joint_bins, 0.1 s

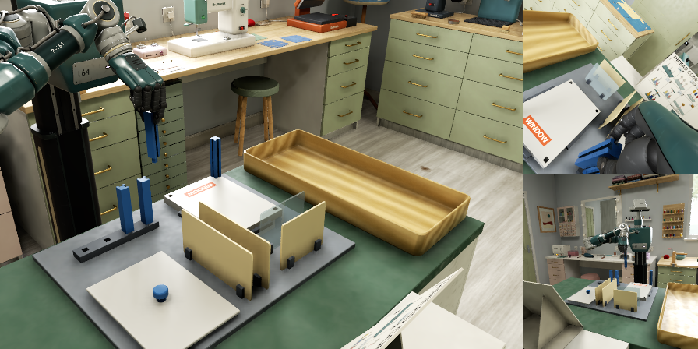R joints 78 41 -62 142 62 -106 79, 389 -46 253, 0 0 -100, 99 16 0, 5, tips 15 33 124, 16 63 125, 7 44 63, -10 43 56, -22 41 51. Torso joints 718. Base. Camera 1194 -665 650, -55 69 -47, 77 63 3

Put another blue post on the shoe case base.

136 118 104 124 122 129 155 0 128 128 128 128 128 128 128 128 128 128 128 128 128 128 128 126 128 128 128
